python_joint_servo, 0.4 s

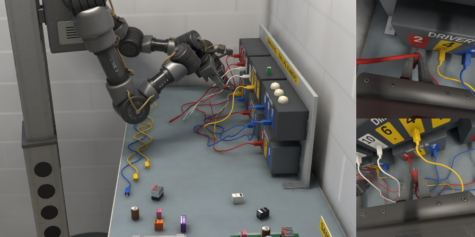R joints 13 -3 -11 116 -46 -94 71, 537 -122 188, 60 7 -80, -19 -96 -22, 13. L joints 32 11 -33 69 -17 -57 32, 689 175 55, 59 -3 -81, -24 -96 -14, 13. Torso joints 930. Base. Camera -48 -1721 813, 23 88 -41, 96 -26 -2
right.servo_j([0.232, -0.051, -0.187, 2.031, -0.799, -1.645, 1.241])
right.gripper.move(0.013)
left.servo_j([0.558, 0.198, -0.570, 1.202, -0.289, -0.997, 0.558])
left.gripper.move(0.013)
torso.move(0.930)
base.move(0.000, 0.000, 0.000)

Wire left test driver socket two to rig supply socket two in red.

right.servo_j([0.234, -0.050, -0.186, 2.027, -0.799, -1.643, 1.241])
right.gripper.move(0.000)
left.servo_j([0.609, 0.170, -0.578, 1.104, -0.278, -0.958, 0.541])
left.gripper.move(0.000)
